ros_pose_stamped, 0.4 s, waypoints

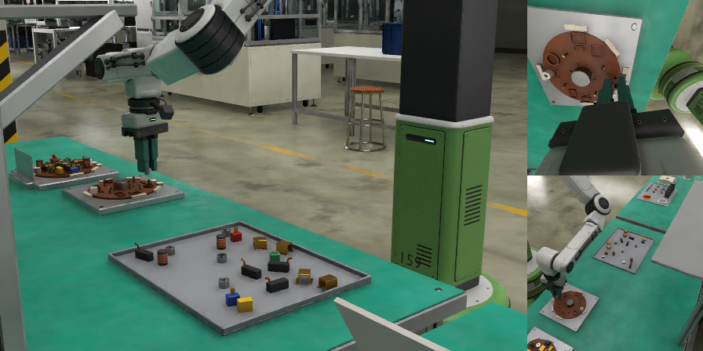R 566 -306 60, 0 0 -100, -97 -25 0, 14. Base. Camera 1264 1004 411, -60 -76 -25, -78 62 -1
pose: {position: {x: 0.5656, y: -0.3059, z: 0.0599}, orientation: {x: 0.790, y: -0.614, z: 0.002, w: 0.001}}
gripper: {position: 0.0137}
base: {forward: 0.0000, left: 0.0000, turn_left: 0.000}

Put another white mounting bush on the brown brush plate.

pose: {position: {x: 0.5649, y: -0.3056, z: 0.0489}, orientation: {x: 0.790, y: -0.614, z: 0.002, w: 0.000}}
gripper: {position: 0.0000}
base: {forward: 0.0001, left: 0.0000, turn_left: 0.000}
